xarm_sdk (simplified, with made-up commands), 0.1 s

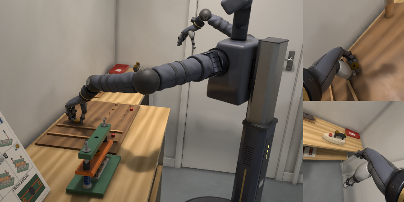R 539 -324 279, 0 0 -100, 100 1 0, 96, tips 15 -12 123, 21 106 124, 4 106 125, -13 107 122, -28 104 102. L 523 543 26, 0 0 -100, -96 -27 0, 22, tips 15 -27 124, 24 -64 125, 6 -65 125, -10 -40 65, -21 -39 58. Base. Camera -587 1397 621, 59 -74 -33, -77 -64 6
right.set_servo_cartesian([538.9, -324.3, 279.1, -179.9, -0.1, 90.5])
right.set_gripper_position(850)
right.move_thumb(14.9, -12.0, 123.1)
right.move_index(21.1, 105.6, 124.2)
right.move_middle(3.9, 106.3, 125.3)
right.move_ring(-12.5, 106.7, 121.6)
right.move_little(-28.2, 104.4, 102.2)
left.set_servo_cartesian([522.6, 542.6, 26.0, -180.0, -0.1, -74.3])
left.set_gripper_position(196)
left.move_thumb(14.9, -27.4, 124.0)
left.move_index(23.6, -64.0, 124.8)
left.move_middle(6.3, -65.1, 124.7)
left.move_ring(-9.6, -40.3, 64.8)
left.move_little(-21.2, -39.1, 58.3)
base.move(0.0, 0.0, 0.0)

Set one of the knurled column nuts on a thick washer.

right.set_servo_cartesian([538.9, -324.3, 279.2, -179.9, -0.1, 90.5])
left.set_servo_cartesian([521.7, 542.7, 29.3, -180.0, -0.1, -74.3])
left.set_gripper_position(55)
left.move_thumb(16.7, -41.6, 120.1)
left.move_index(22.7, -57.1, 122.7)
left.move_middle(6.3, -57.4, 122.3)
left.move_ring(-9.6, -40.3, 61.9)
left.move_little(-20.1, -39.1, 56.0)
